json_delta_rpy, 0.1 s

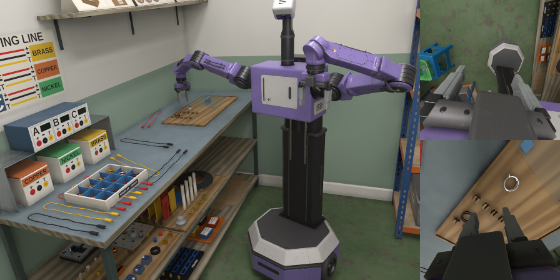R 9 -817 93, 0 1 -100, -96 28 0, 49. L 317 280 301, 0 0 -100, 0 -100 0, 94. Base. Camera 1540 904 714, -66 -65 -37, -68 73 -8

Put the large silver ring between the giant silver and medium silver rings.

{"right": {"position": {"x": -12.7, "y": -5.8, "z": -4.5}, "rotation": {"roll": 0.0, "pitch": 0.0, "yaw": 1.7}}}
